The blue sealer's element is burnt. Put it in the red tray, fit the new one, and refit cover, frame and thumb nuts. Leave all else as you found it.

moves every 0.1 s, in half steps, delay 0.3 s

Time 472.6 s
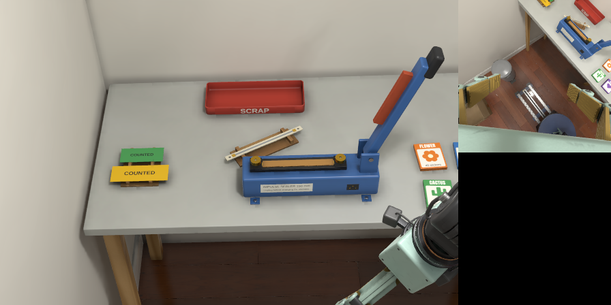C545 R553790455473590533573497569176e647619434

hold
B503500500
B511500500
B522500500
B533500500
B542500500
B550500500
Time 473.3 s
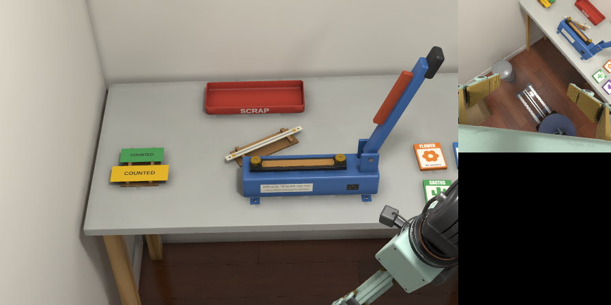C545 R552790455472590533573497569176e646619434

B556500500
B559500500
B561500500
B561500500
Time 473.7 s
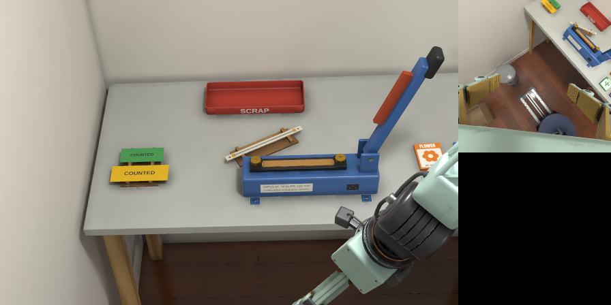C545 R534790455472590533572497569176e628619434

B559500500
B555500500
B549500500
B542500499
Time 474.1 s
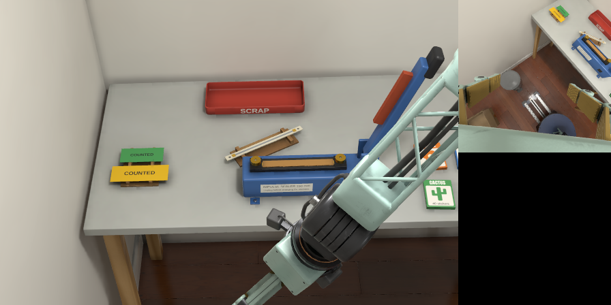C545 R504790456473590533573497569176e601619434

B533500499
B523500500
B511500501
hold
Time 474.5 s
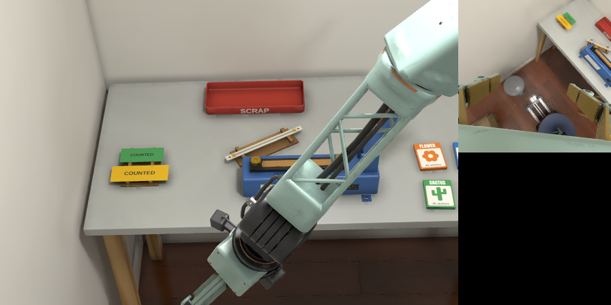C545 R483790456473590533573497569176e579620435

hold
hold
hold
hold
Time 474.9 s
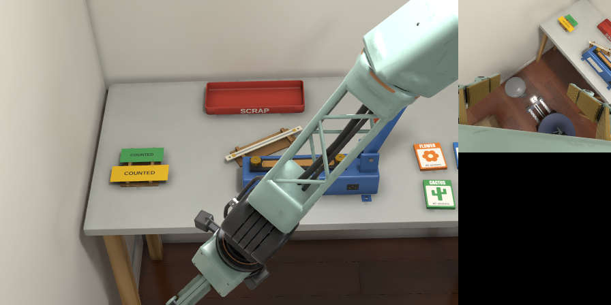C545 R479790456473590533573497569176e573620435

R501500514497508503460
R505498531492520506460
R510498553485536511460
R513496569481550516460
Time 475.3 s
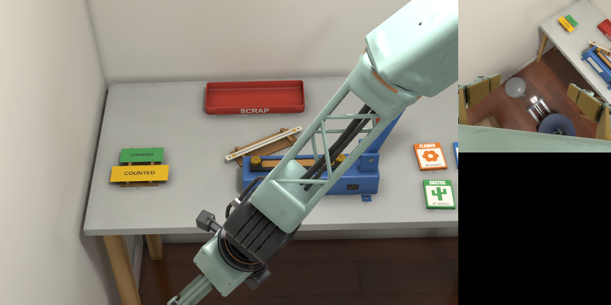C545 R479790456473590533573497568176e573619435

R512496576480560517460
R511496570480566517460
R511498564480566517460
R512498563480566517460
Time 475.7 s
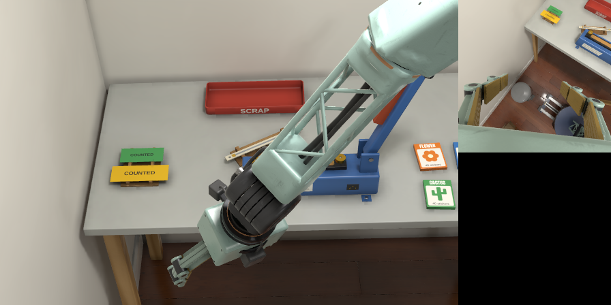C545 R481789469474592531590512542137e575619441

R511498562481568516460
R509498557481568516467
R507500553483566514500
R510498553483566514500
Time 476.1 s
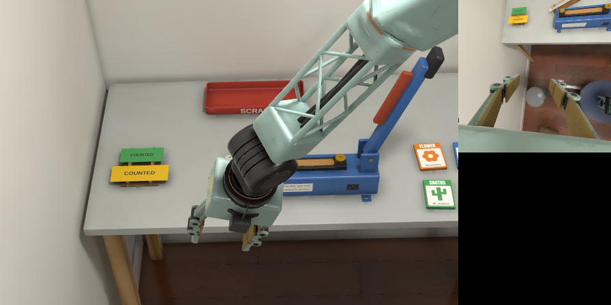C545 R484789484477593527596527489080e577618449

R508500552483568514500
R508498552484568513500
R507498551484568513500
R508500549484568513500
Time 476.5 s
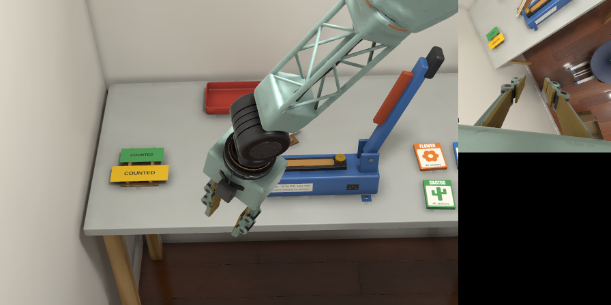C545 R485789495479595524573531439054e577619455

R509500547485568511500
R508500546485568511500
R507500548487568510500
R508502549487570510500
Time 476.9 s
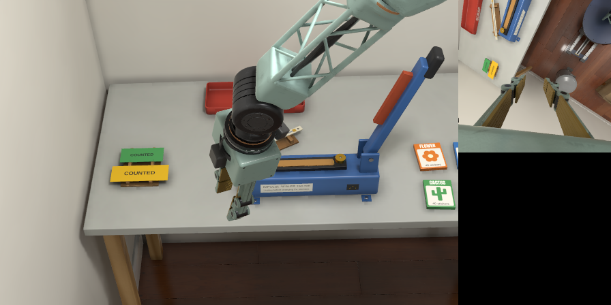C545 R487789507482596520528525407054e576619461

R508502546487570510500
R508500546488570508500
R508500546488568508500
R506502545488568508500
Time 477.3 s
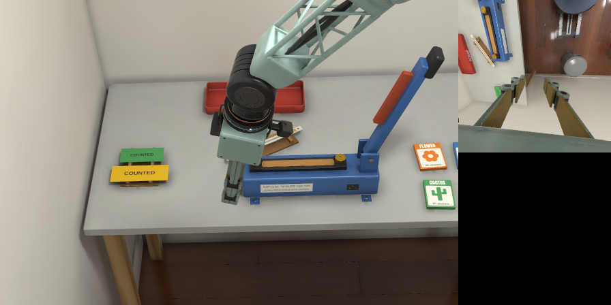C545 R489789517485597517474513404054e576621467

R509504547489570507500
R507504548489570507500
R508502546489570507500
R509502547490570505500
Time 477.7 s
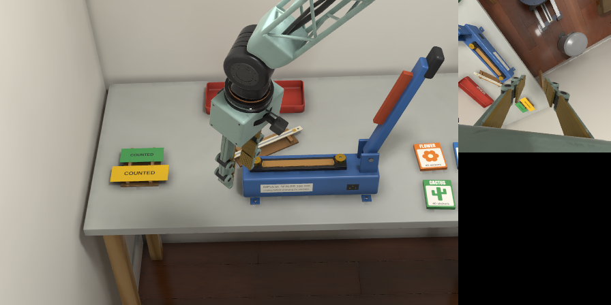C545 R491789527487598514428501430054e574622474

R508504546490572505500
R507506551490572505500
R510504550492570503500
R510504550493570502500
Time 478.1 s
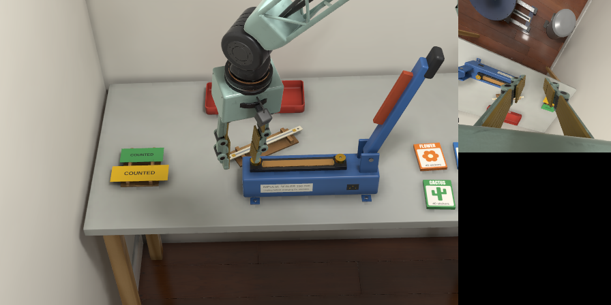C545 R492790537490599511403493478054e573625480

R507506551493570502500
R507506553493572502500
R510508553493572502500
R509510555493570502500
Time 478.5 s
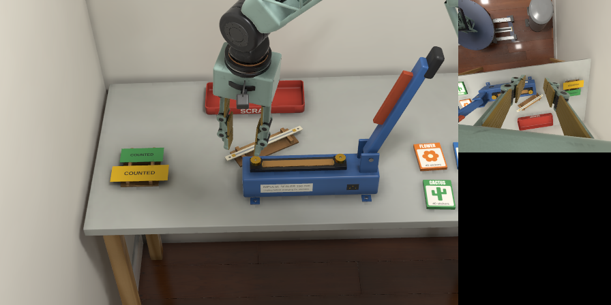C545 R494791549493599508406491533054e571628488

R509510557494570500500
R511514562496572499500
R512518563496572499500
R511524564496570499500
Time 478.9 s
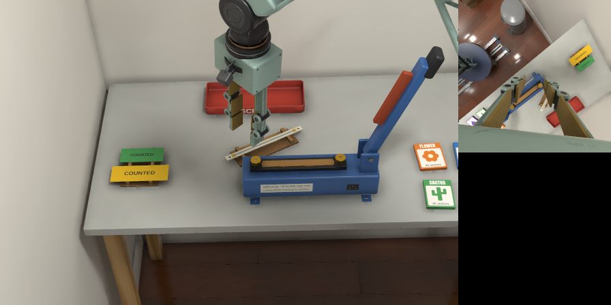C545 R496792561495600504438494578054e569632497

R509532566497568497500
R510540559497562497500
R507540541500546500500
R503532518501528498500
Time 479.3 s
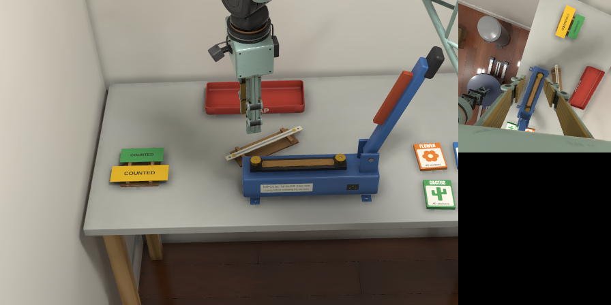C545 R498797575498600501488499599054e566638507

R500516503
R499504502503502500500
hold
hold
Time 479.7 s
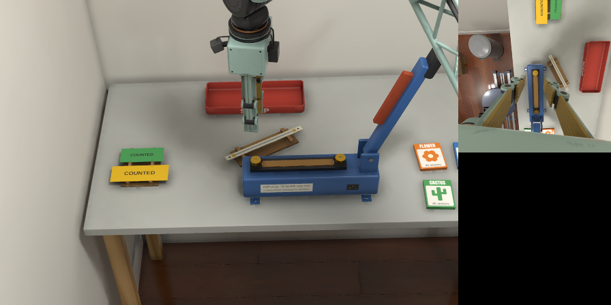C545 R500805582500600499519501598054e563645517

hold
R500510500502504501488
R500524500502510501500
R500548500500518500500
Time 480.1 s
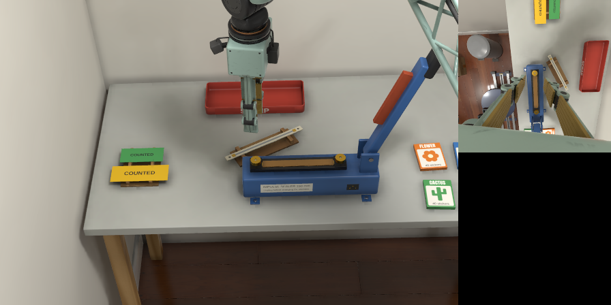C545 R500805582500600500519500598054e563645517

R500566500500526500500
R502580501500532500500
R502582501502534501500
R500578500502530501500
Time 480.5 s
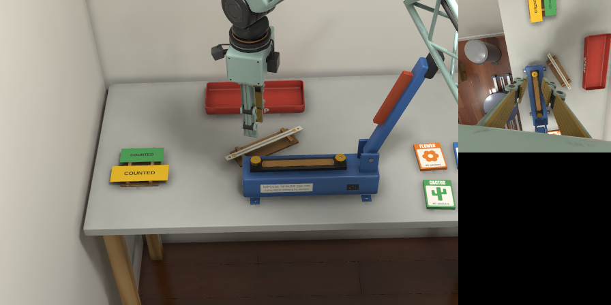C545 R500812582500600500529500596042e561647518

R500566500502522501500
R500554500502512501500
R500546500
R500536500
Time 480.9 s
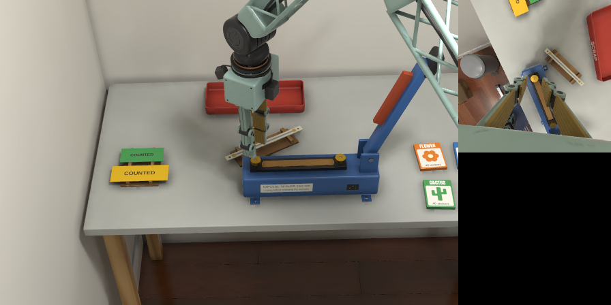C545 R500830582500600500551500586042e555656525

R501524498
R500512500
hold
hold
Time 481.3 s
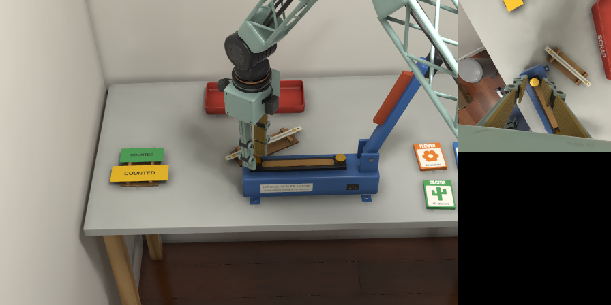C545 R500839582500600500554500584042e551662529

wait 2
R500500500500500500473
R500498500498494499500
R500498500498466499500
R500500500500436500500
R500500500500422500500
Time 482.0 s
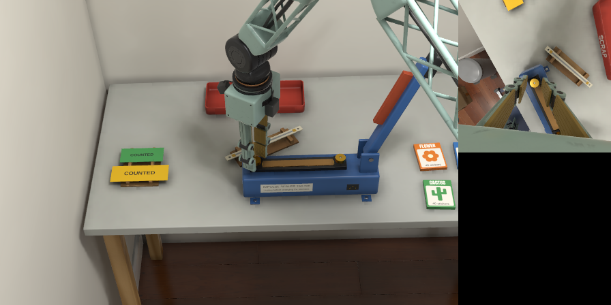C545 R500840583499600500554500584042e551663529

R500500500500420500500
R500500500500420500500
R500500503500420500500
R500500503500420500500
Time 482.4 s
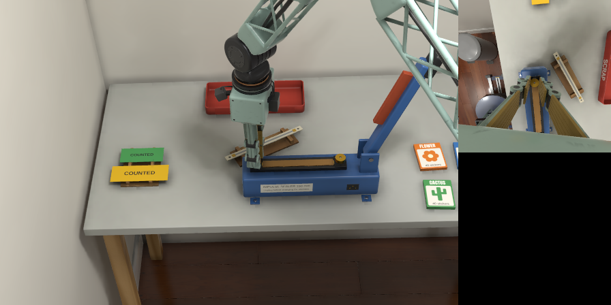C545 R500840582500600500515500599024e550663529

R500500503500422500500
R500500503500422500500
R500500503500420500500
R500500503500420500500
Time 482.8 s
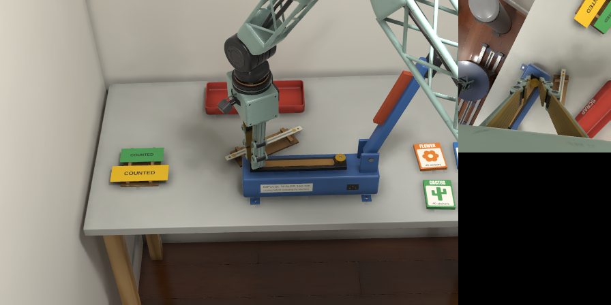C545 R500840582500600500455500589024e550663529

R500500503500422500500
R499500504500422500500
R499500504500420500500
R499500504502420501500
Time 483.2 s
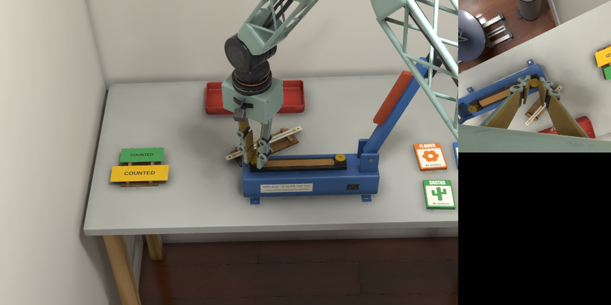C545 R500840582500600500412500547024e550663529

R499500504503422500500
R497500503502422501500
R497500503502420501500
R497500503502420501500
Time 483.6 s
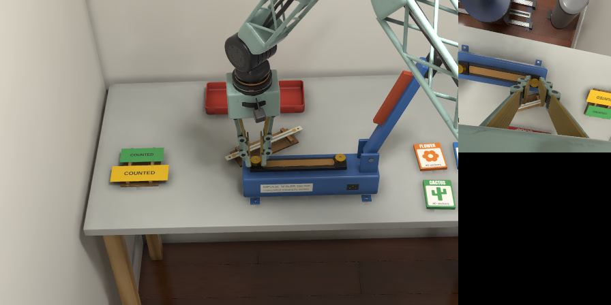C545 R500840582500600499401500488024e551663529

R497500503502420501500
R497500503502422501500
R497500503502422501500
R497500503502420501500
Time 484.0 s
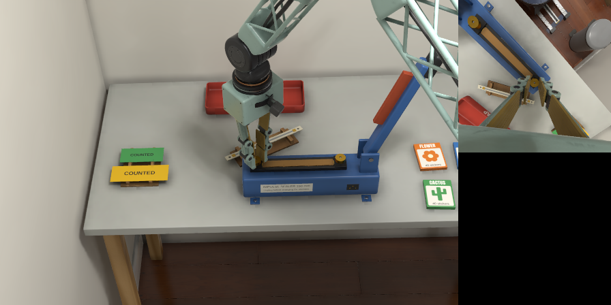C545 R500840582500600500425500433024e551663529

R496500502500420500500
R496500502500420500500
R496500502502420501500
R496500502500422503500
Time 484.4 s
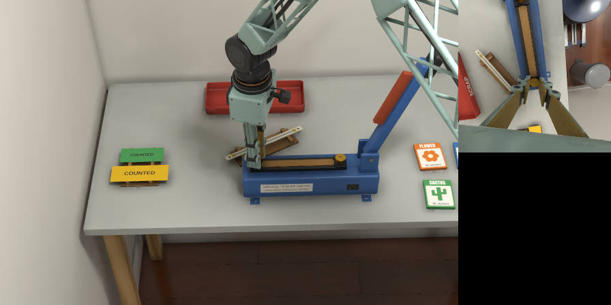C545 R500840582500600500477500403024e551663529

R496500502499422502500
R496500502500420500500
R497500500502420501500
R497500500500420500500
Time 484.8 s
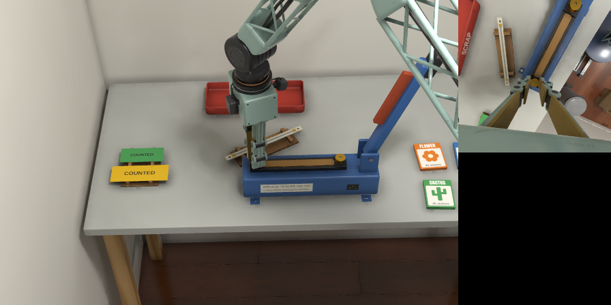C545 R500840582500600500537500407024e551663529

R497500500500420500500
R497500500500422500500
R497500500500422500500
R497500500500420500500
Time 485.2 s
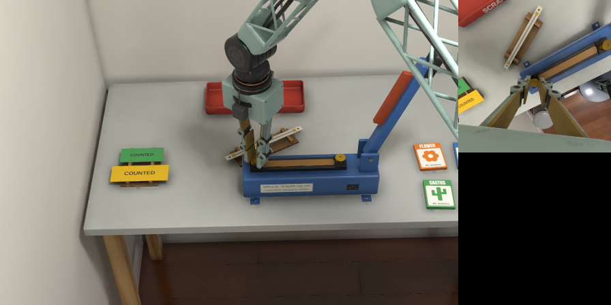C545 R500840582501600500584500446024e550663529

R497500500500420500500
R498500499500422500500
R498500499500430500500
R498500499500460500500
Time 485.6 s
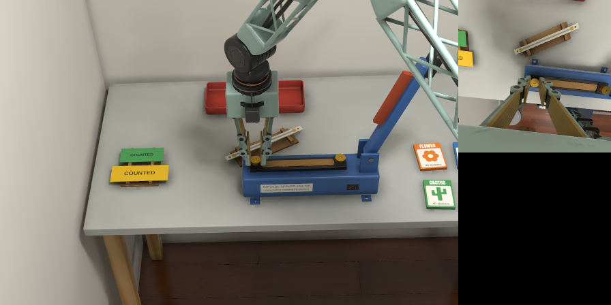C545 R500840583500600500600500504024e550663529

hold
hold
R500500500500502500510
R500500500500502500509
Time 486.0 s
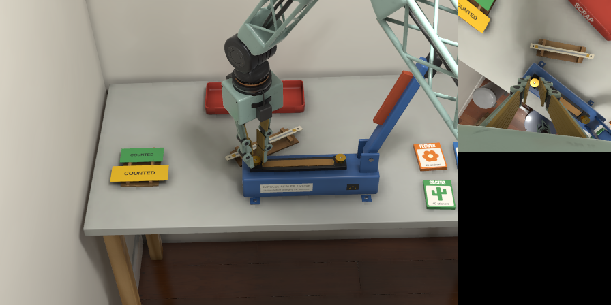C545 R500840582500600501587500550024e550662529

hold
hold
hold
R500500500500524500500
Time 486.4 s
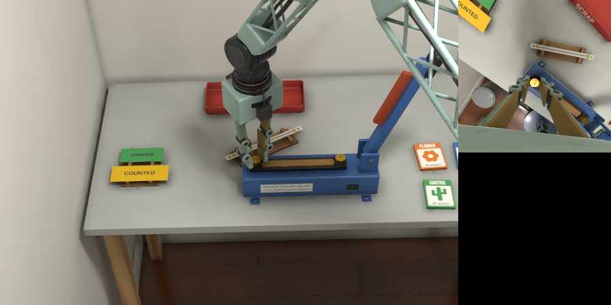C545 R500840582500600501587500550033e550662529

R500500500500558500500
R500500500500576500500
R500500500500580500500
R500500500500580500500
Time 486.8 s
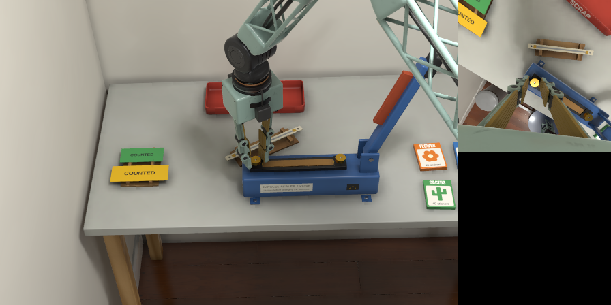C545 R500840582500600501590500543033e550662529

R500500500500578500500
R500500500500578500500
R500500500500580500500
R499500502500580500500
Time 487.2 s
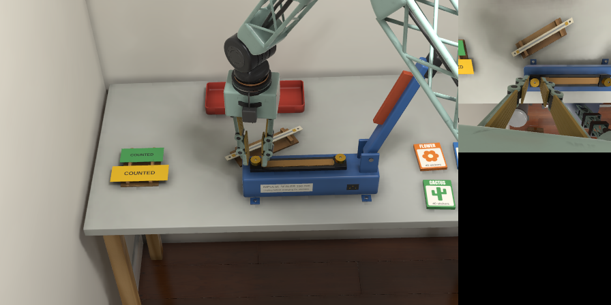C545 R500840582500600500597500477033e550663529

R499500502502580501500
R500500500502578501500
R501500498500578500500
R500500500500580500500
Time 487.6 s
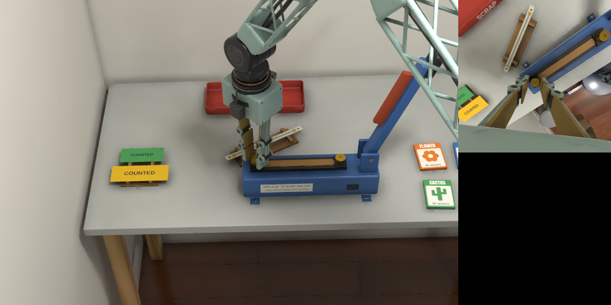C545 R500840583500600500566500425033e550663529

R500500500500580500500
R500500500500578500500
R500500500500578500500
R500500500500580500500
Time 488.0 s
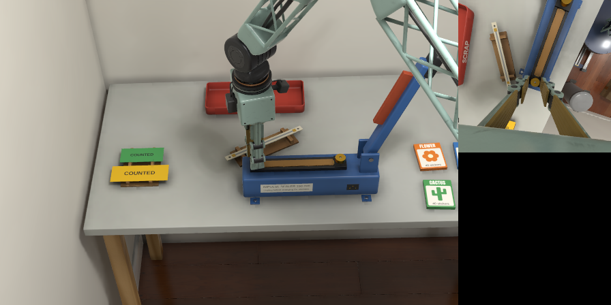C545 R500840583500600501511501401033e550663529

R500500500500580500500
R500500500500578500500
R500500500500578500500
R500500500500580500500
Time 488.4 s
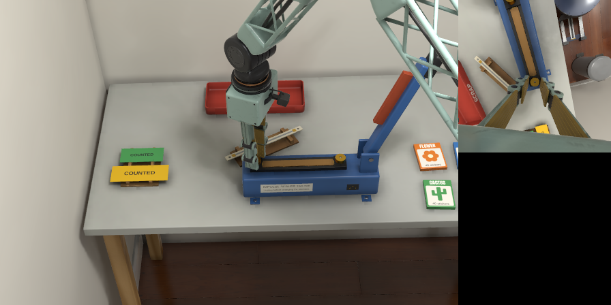C545 R500840583500600500452501412033e550663529

R500500500500580500500
R500500500502578501500
R500500500502578501500
R500500500500580500500
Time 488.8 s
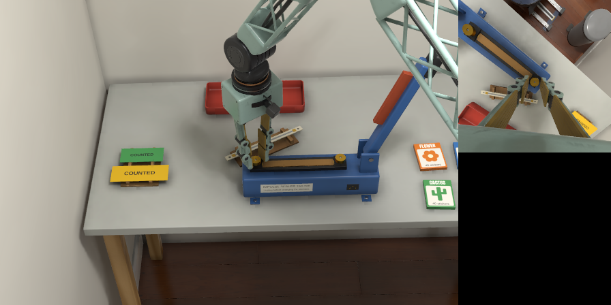C545 R500840583501600500410501456033e550663529

R500500500499580502500
R500500500500578500500
R500500500500578500500
R498500499500578500500
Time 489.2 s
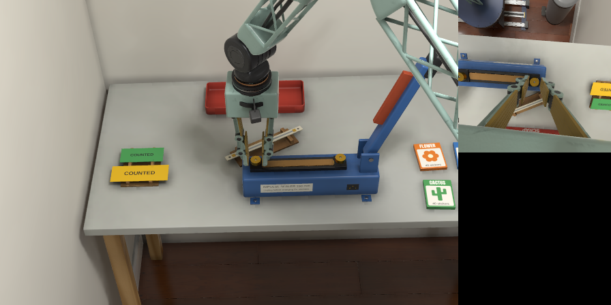C545 R500840583500600500401500516033e550663529

R500500500500580500500
R500500500500580500500
R500500500500578500500
R500500500500578500500
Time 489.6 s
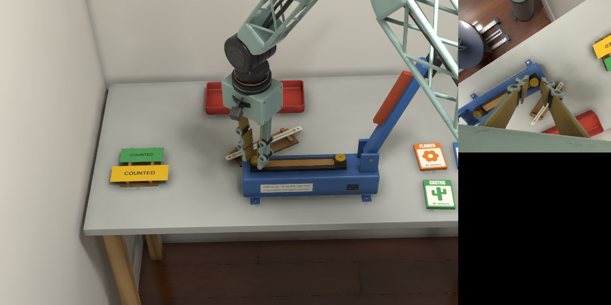C545 R500840582500600500428500569033e550663529

R500500500502580501500
R500500500502580501500
R500498500500578500500
R500500500500578500500
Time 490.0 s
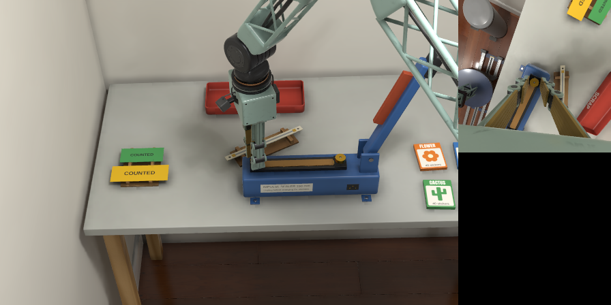C545 R500840582500600500481500598033e550663529

R500502500500576500500
R500500500500548500500
R500500500500516500500
hold
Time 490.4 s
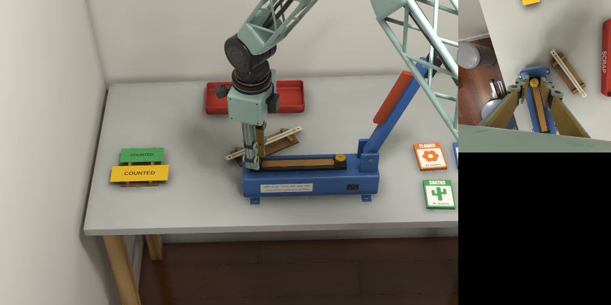C545 R500840582500600500541500591033e550662529

R500500500500500500489
hold
hold
hold
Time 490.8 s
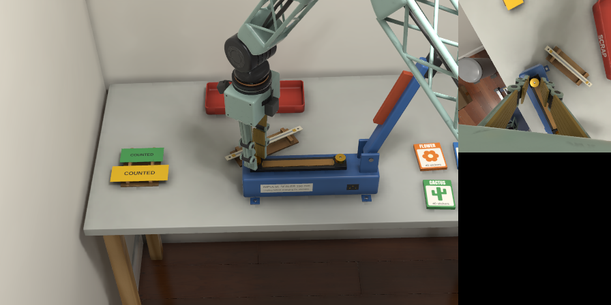C545 R500840582500600500554500584033e550662529

R500500500500496500500
R500500500500468500497
R500500500500438500500
R500500500500422500500
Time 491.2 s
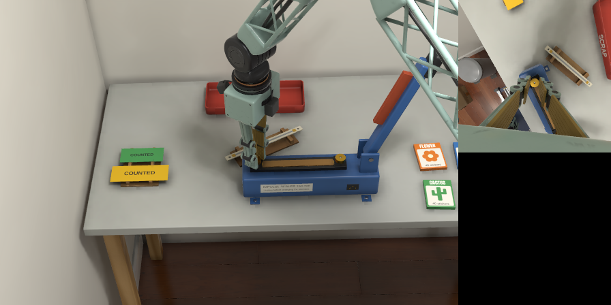C545 R500840582500600500553500584025e550663529

R499500502500420500500
R499500502500420500500
R499500502500420500500
R500500503500420500500
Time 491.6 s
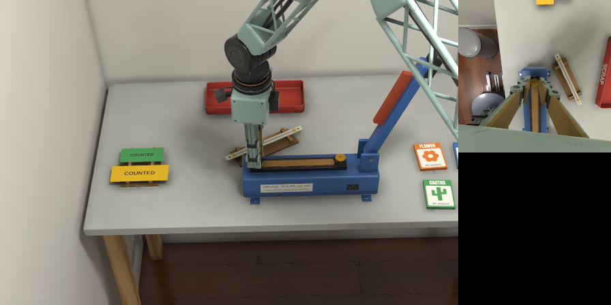C545 R500840582500600500509500600024e550663529

R500498503500422500500
R500498503500422500500
R500500503500420500500
R500500503500420500500
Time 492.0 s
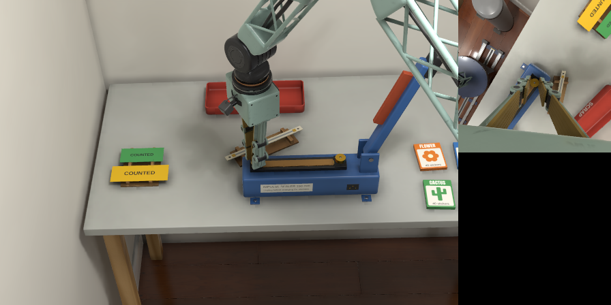C545 R500840582500600500450500587024e550663529

R500500503500422500500
R499500504501422498500
R499500504503420500500
R497500503502420501500
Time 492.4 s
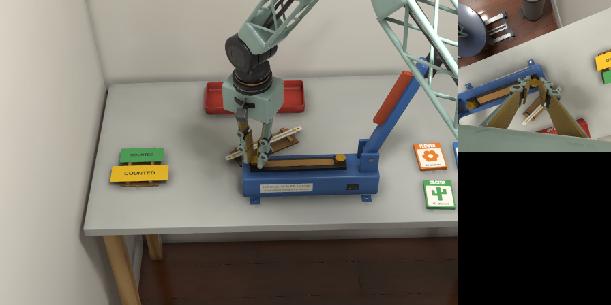C545 R500840582500600499409500542024e551663529

R497500503500422500500
R497500503501422498500
R497500503502420501500
R497500503502420501500
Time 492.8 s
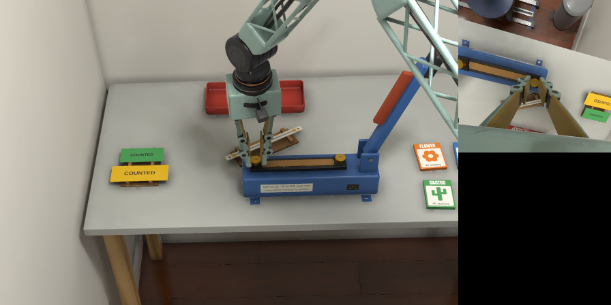C545 R500840582500600500402500482024e551663529

R497498503502420501500
R497498503502422501500
R497498503500422500500
R497498503500420500500
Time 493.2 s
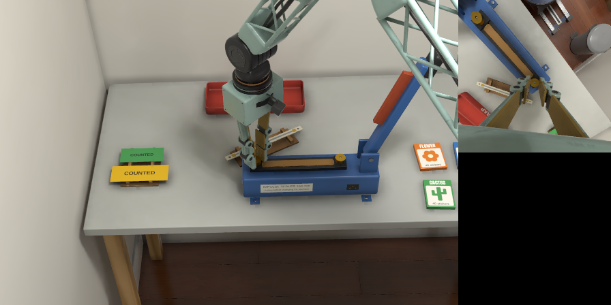C545 R500840582500600500430500429024e551663529

R497498503502420501500
R496498502502422501500
R496498502502422501500
R496500502502420501500
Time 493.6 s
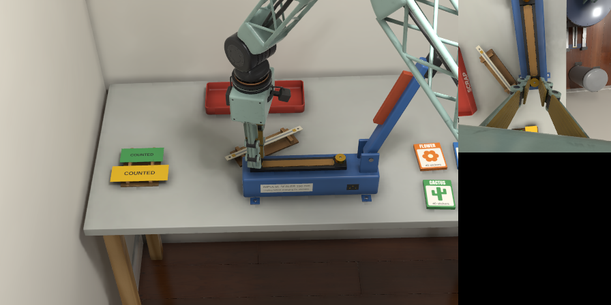C545 R500840582501600499484499401024e550663529

R499500502502420501500
R497498500500422500500
R497498500500422500500
R497500500502420501500
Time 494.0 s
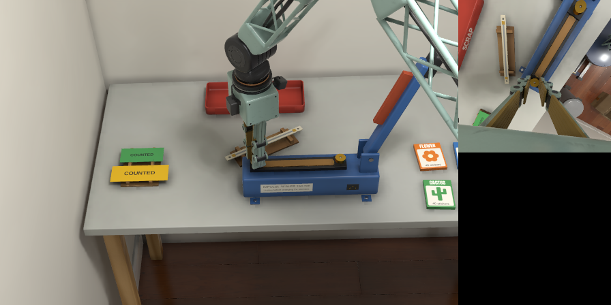C545 R500840582500600500543500410024e550663529

R497500500502420501500
R497500500500420500500
R499500502500420500500
R499500502500422500500
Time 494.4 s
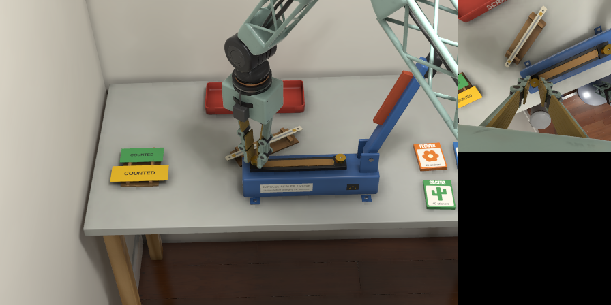C545 R500840582500600500587500451024e550663529

R497500500500422500500
R497500500500420500500
R499500502500428500500
R499500502500458500500
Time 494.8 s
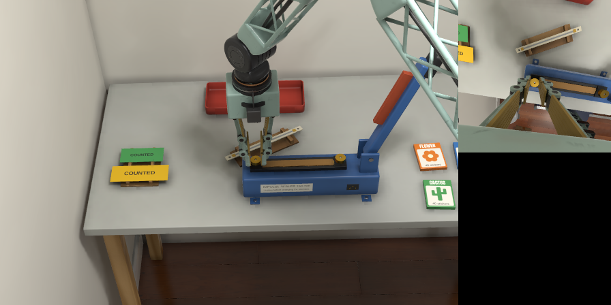C545 R500840582500600500600500510024e550663529

hold
hold
R499500502500502500508
hold
